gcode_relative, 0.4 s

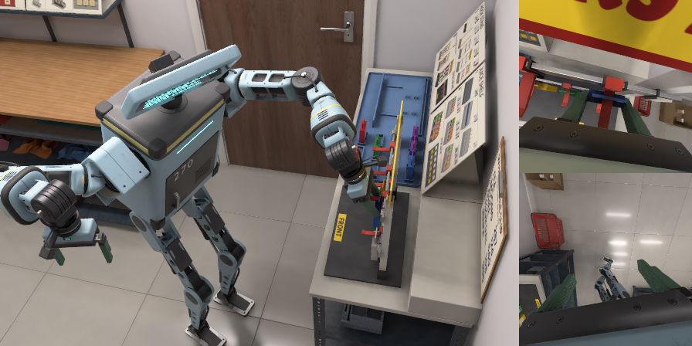R 220 -508 434, 0 -1 -100, -82 -57 1, 110. L 685 137 268, 47 18 -87, 35 -94 0, 58. Base. Camera 1097 -832 1448, -47 54 -70, 81 58 -10

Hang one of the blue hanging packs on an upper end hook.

T2 G91 G1 X0.0 Y0.0 Z0.0 A0.0 B0.0 C0.0 S70.4
